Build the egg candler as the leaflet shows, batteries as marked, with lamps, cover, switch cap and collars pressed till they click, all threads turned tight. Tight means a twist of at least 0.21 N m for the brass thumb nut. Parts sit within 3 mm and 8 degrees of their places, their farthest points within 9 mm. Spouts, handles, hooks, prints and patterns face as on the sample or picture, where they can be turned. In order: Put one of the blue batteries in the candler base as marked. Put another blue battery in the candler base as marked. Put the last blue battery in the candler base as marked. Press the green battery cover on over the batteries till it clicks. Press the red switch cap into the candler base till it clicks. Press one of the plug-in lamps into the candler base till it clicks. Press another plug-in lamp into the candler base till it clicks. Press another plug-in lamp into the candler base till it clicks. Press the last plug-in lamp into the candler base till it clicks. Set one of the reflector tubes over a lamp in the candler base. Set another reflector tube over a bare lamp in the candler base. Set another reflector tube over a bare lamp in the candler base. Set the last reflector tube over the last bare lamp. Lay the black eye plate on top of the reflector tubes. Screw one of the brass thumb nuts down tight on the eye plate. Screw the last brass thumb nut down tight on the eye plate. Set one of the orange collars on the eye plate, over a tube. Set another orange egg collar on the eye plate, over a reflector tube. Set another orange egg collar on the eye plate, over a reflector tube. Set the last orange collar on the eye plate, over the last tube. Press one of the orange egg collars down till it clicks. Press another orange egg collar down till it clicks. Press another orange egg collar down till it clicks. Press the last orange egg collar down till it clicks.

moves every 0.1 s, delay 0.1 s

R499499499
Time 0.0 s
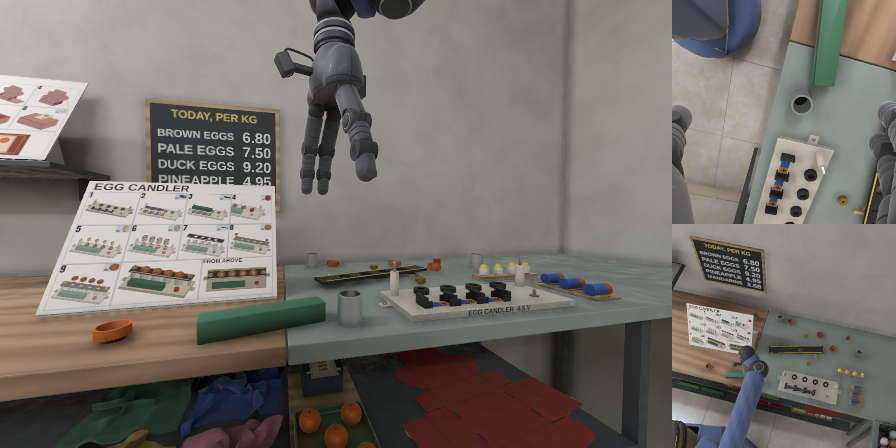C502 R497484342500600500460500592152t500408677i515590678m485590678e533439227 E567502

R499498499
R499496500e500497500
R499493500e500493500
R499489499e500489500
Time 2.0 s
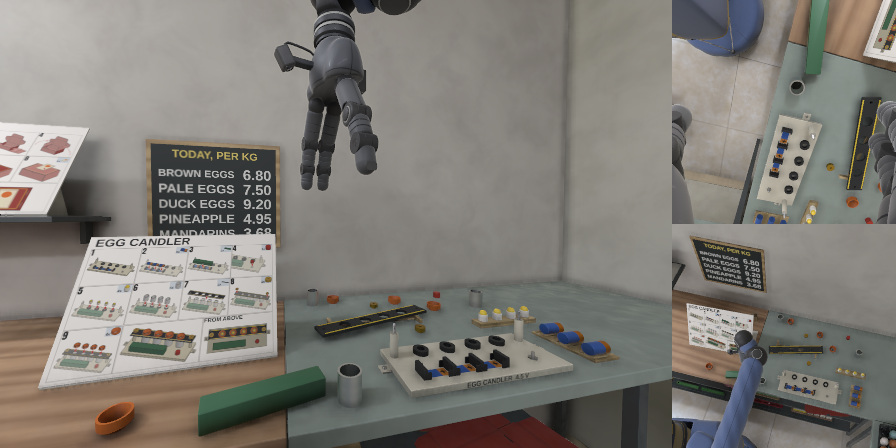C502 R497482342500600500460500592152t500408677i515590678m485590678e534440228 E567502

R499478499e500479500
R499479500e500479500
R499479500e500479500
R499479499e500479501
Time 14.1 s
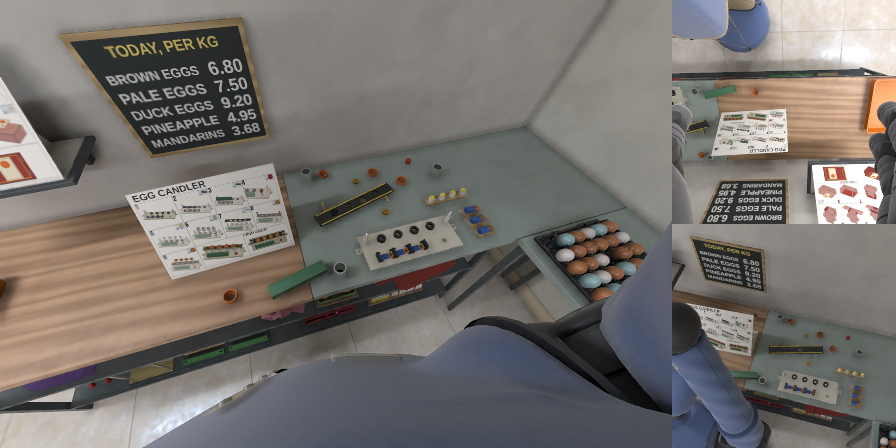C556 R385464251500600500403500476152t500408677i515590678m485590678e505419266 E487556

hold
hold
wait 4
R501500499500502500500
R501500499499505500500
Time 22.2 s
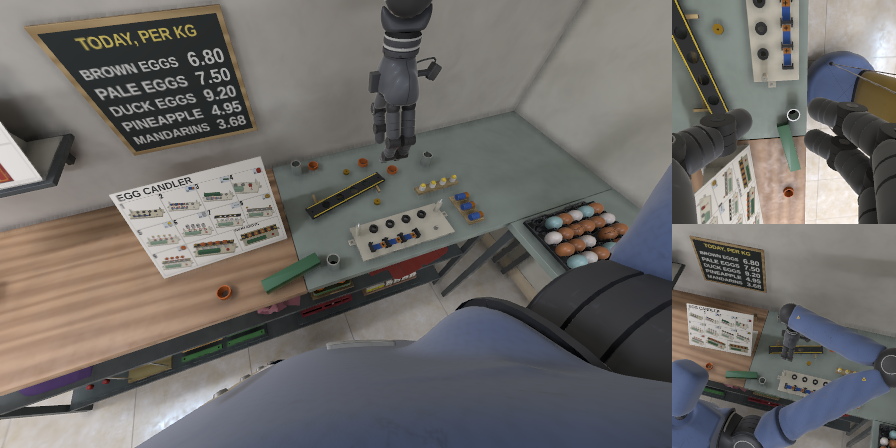C556 R528592366502600492524492403044t500462677i515529678m485529678e625471342 E486556

R539532519500500499500t500514496i500487497m500488497e527529499
R540532519500499499500t500502500i500499500m500499500e526528498
R540533518500499499500t500514497i500492498m500491498e525528497
R539532518500499499500t500499502i500506502m500506502e523527497
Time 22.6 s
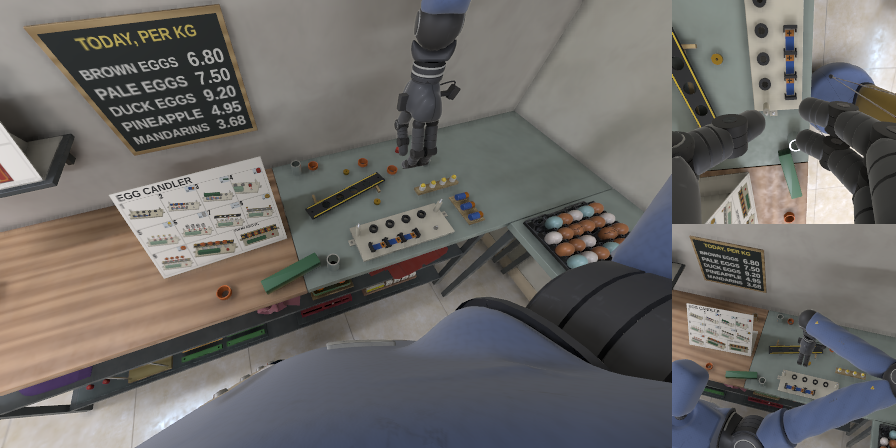C556 R547609375502599490525490404028t500472675i515523677m485523677e638486341 E486556

R539532519e526537498
R540532520500499499500t500495502e528543498
R540533520
R540533519500500499500i500501500m500501500
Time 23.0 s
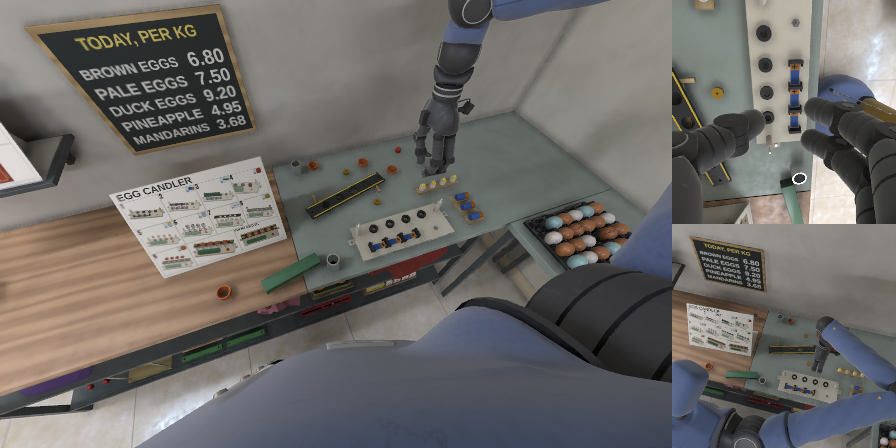C556 R562622383503599488526488404033t500472676i515527678m485527678e647497340 E486556

R539531519500500499500
R539532519500499499500e517534496
R539532519500499499500e516534496
R541533519500499499500e512527497
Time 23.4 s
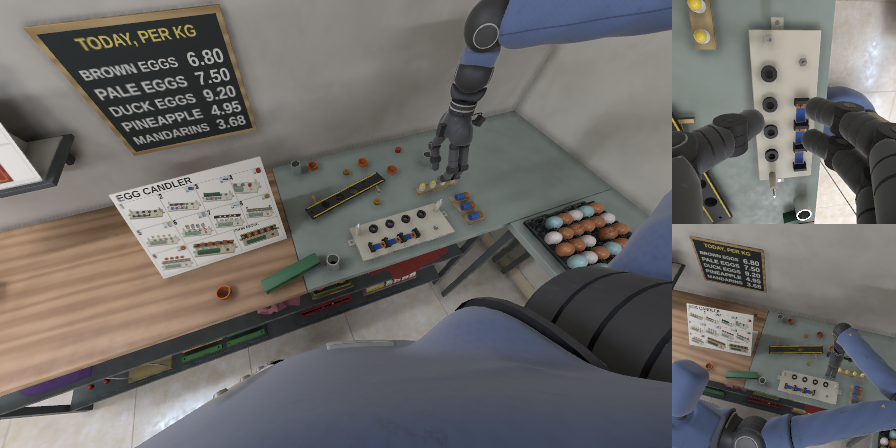C556 R582638392503599487526486405034t500471676i515527678m485527678e656513338 E486556

R541533520500499499500e508519498
R540532520
R540532520500500499500
R539531520500500499500
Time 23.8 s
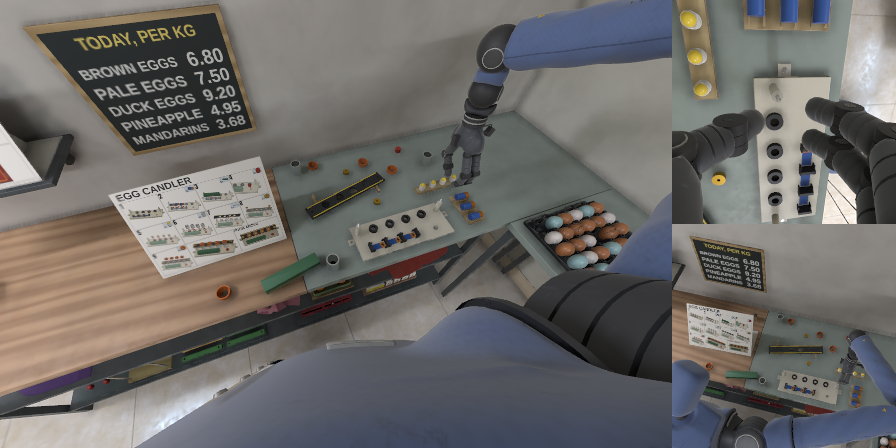C556 R599653400504599485527484405034t500471676i515527678m485527678e658521337 E486556

R539531520500499499500e498514507
R539531519e496512508
R537530518500499499500
R529523515e498519507
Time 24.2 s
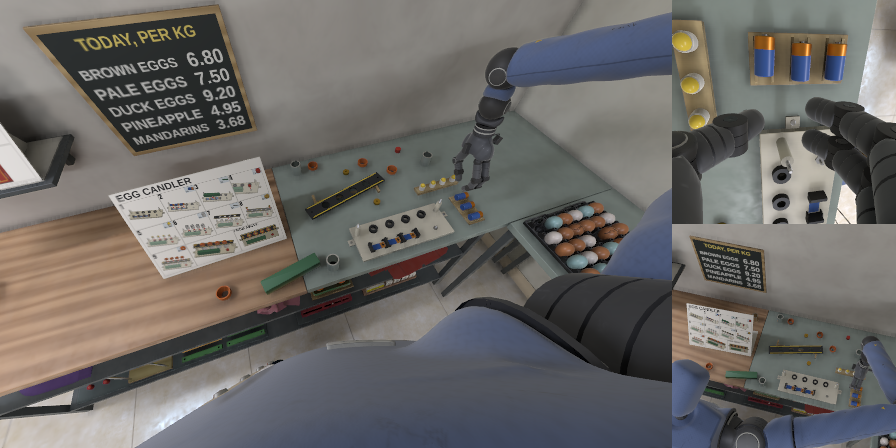C556 R616667408505598483528482406034t500471676i515527678m485527678e657526340 E486556

R520515511e501518503
R510507505e502514501
Re500505501
hold
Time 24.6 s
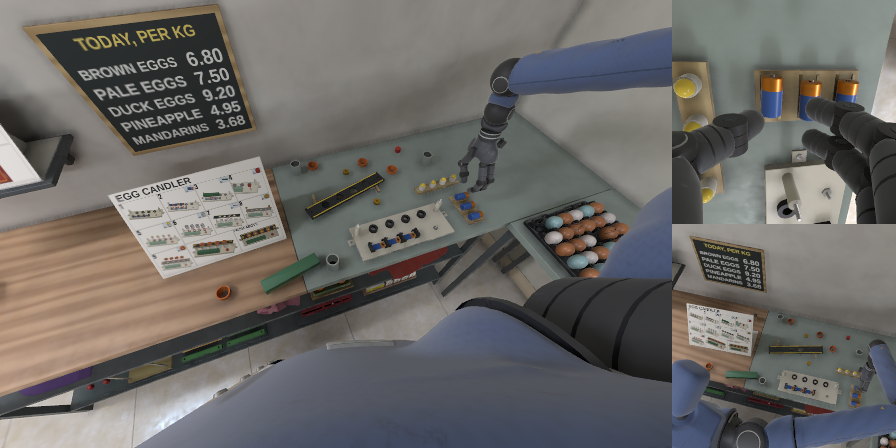C556 R622672411505599483528483406034t500471676i515527678m485527678e658531340 E486556

hold
hold
hold
R500498500
hold
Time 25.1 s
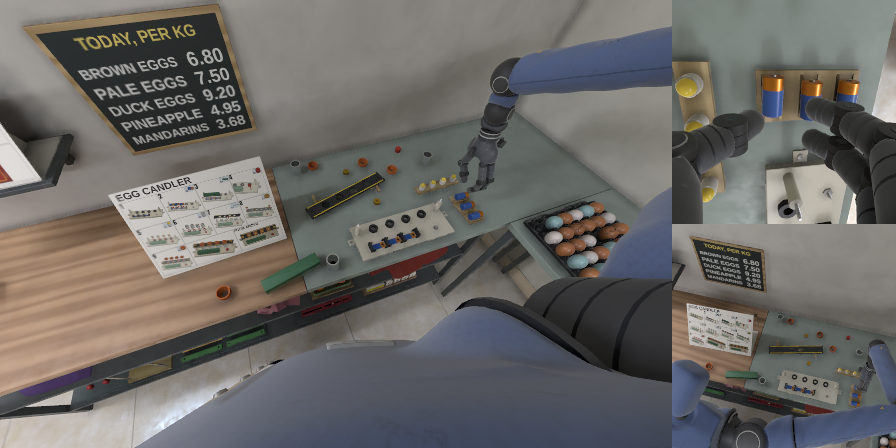C556 R622671412505599484528483406034t500471676i515527678m485527678e658530340 E486556

R499498500
hold
hold
hold
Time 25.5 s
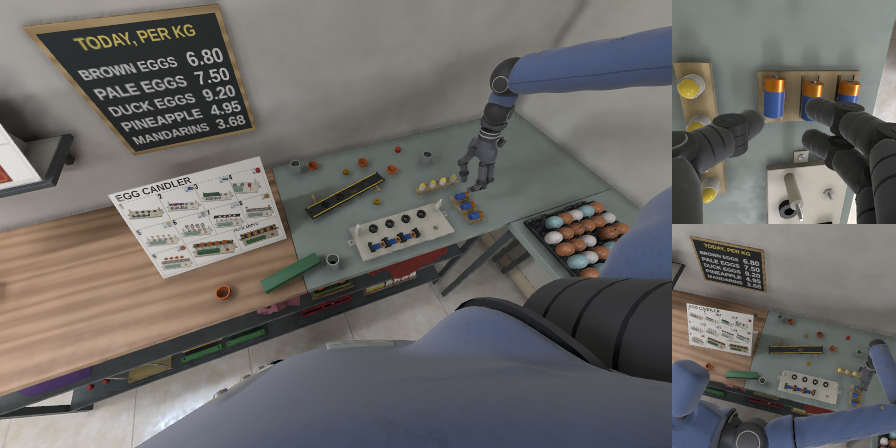C556 R622671412505599484528483406034t500471676i515527678m485527678e658530340 E486556

R500507499e499513504
R501517500e501522503
R502526500e500528504
R502527500e499531504
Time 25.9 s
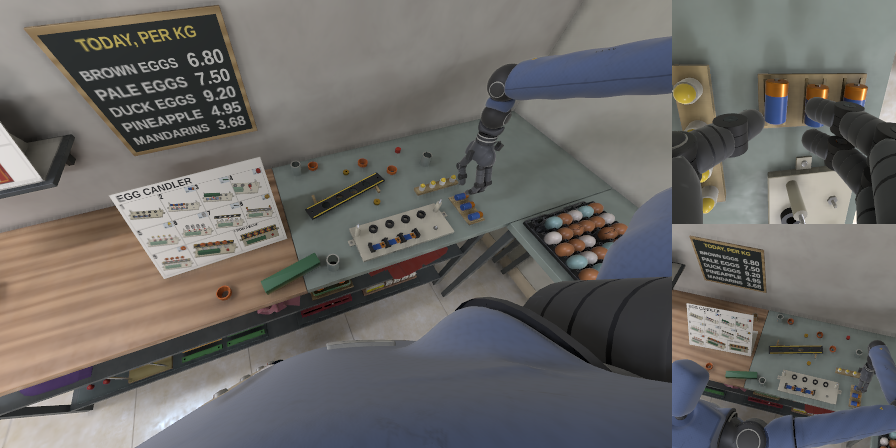C556 R622677413505599484528483406034t500471676i515527678m485527678e658535341 E486556

R501523499e501527502
R500519498t500504500i500495500m500495500e499519503
R499511499t500505500
R498505499i500495500m500495500
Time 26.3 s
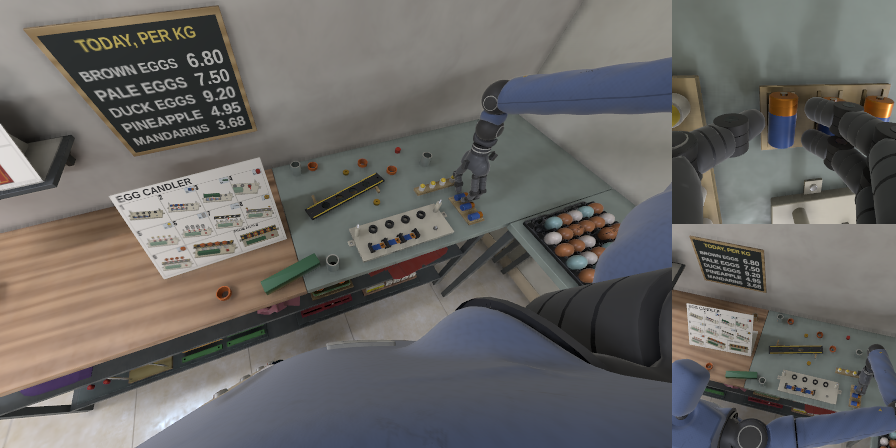C556 R623688413505598483528483406028t500474676i515524678m485524678e658545342 E486556

Rt500505500i500495500m500495500
Rt500505500i500495500m500495500
Rt500501500i500499500m500499500
Rt500510496i500492497m500492497
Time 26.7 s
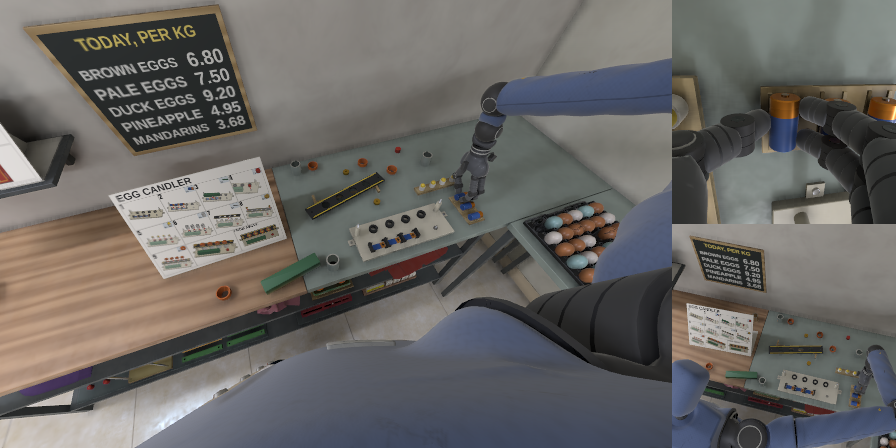C556 R623688413505599484528483406022t500477677i515521679m485522679e658545342 E486556

Rt500520491i500484493m500484493
Rt500528486i500478490m500478490
R499496499t500526487i500479491m500479491
R499488499t500527488i500479492m500479492
R498477498t500526488
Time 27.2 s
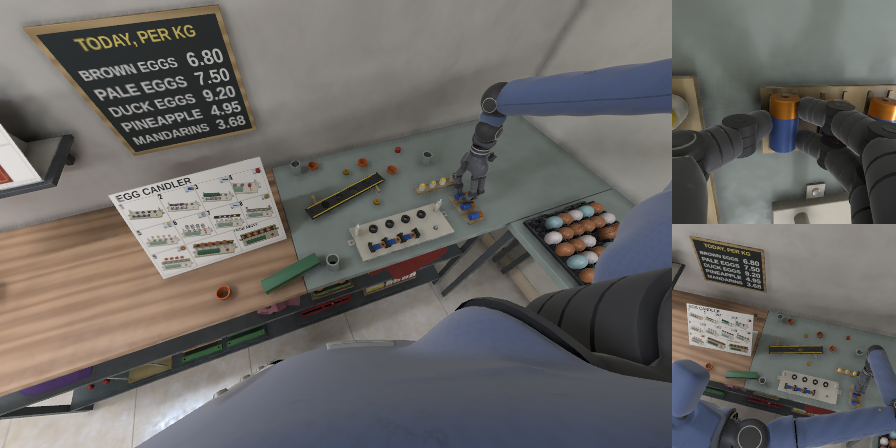C556 R623687413505599484528483406018t500479675i515520677m485520677e658545341 E486556

R494463495
R488454492m500478491
R479455486
R469461480e502488496
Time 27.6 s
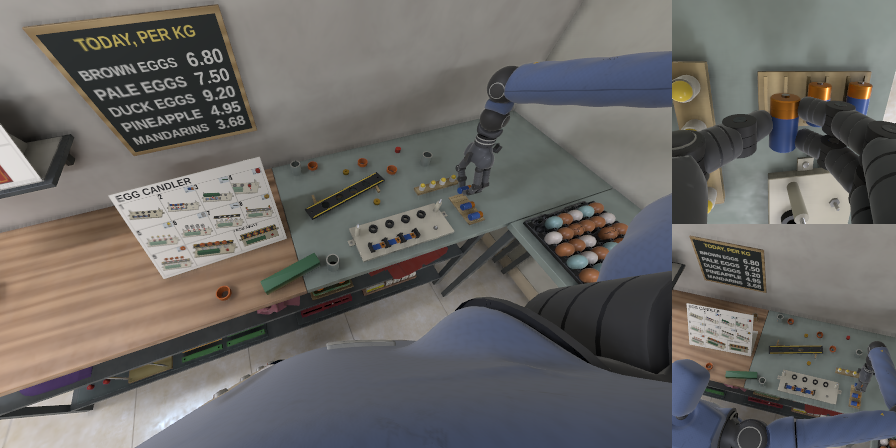C556 R620672411505599485528484405018t500480676i515520678m485520678e662540336 E486556

R461472475e499490500
R456482473e496494504
R454491471499499500500e493499508
R454497470e493500509
